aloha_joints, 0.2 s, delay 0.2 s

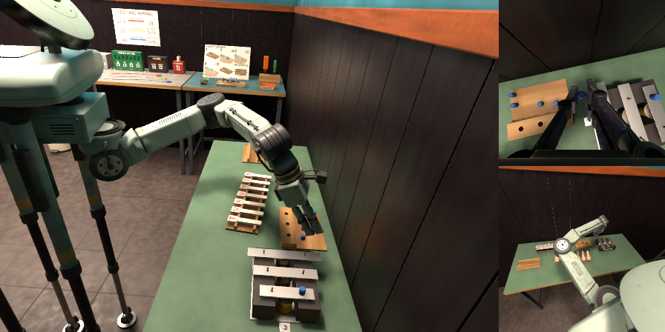R joints -22 109 83 97 -85 -75 126, 786 -295 123, 47 -21 -86, -41 -91 0, 13. Torso joints 618. Base. Camera 511 -833 607, 16 86 -49, 99 -15 6
[-0.390, 1.897, 1.451, 1.687, -1.479, -1.317, 2.200, 0.11, 0.618, 0.000, 0.000, 0.000]

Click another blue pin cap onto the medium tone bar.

[-0.193, 1.873, 1.443, 1.656, -1.410, -1.406, 2.055, 0.00, 0.618, 0.000, 0.000, 0.000]
